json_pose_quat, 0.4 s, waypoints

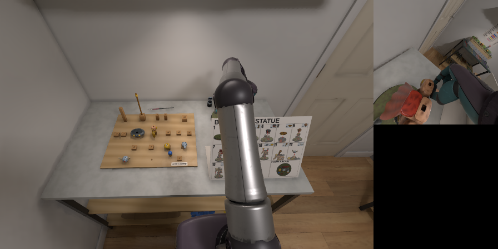R 709 -179 184, 2 -3 -100, 10 -99 3, 8, tips 16 30 124, 16 62 125, 7 45 63, -10 43 56, -22 42 51. Base. Camera 22 151 759, 66 -2 -75, -3 -100 0
{"arm": {"position": [0.709, -0.179, 0.184], "rotation": [0.015, 0.999, 0.051, 0.009], "gripper": 0.008, "thumb": [0.016, 0.030, 0.124], "index": [0.016, 0.062, 0.125], "middle": [0.007, 0.045, 0.063], "ring": [-0.010, 0.043, 0.056], "little": [-0.022, 0.042, 0.051]}, "base": [0.000, 0.000, 0.000]}

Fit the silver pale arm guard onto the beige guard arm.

{"arm": {"position": [0.707, -0.179, 0.184], "rotation": [0.015, 0.998, 0.058, 0.007], "gripper": 0.000, "thumb": [0.019, 0.048, 0.119], "index": [0.018, 0.045, 0.119], "middle": [0.006, 0.045, 0.063], "ring": [-0.011, 0.042, 0.056]}}
